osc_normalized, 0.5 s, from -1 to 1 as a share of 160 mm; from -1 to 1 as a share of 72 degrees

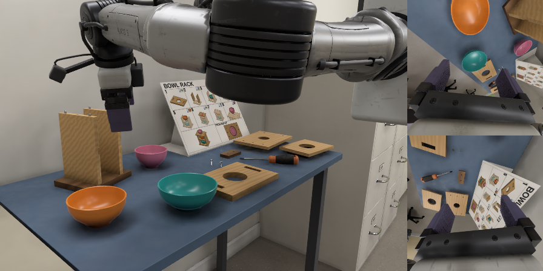R 620 -39 363, 0 1 -100, 94 34 1, 94. L 436 492 258, 19 -28 -94, 67 -67 33, 94. Base. Camera -71 915 368, 57 -79 -24, -81 -59 1

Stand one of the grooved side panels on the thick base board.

[0.000, 0.000, 0.000, 0.000, 0.000, 0.000, -1.00, 0.342, -0.350, -0.176, 0.031, -0.023, -0.138, -1.00, 0.000, 0.000, 0.000]
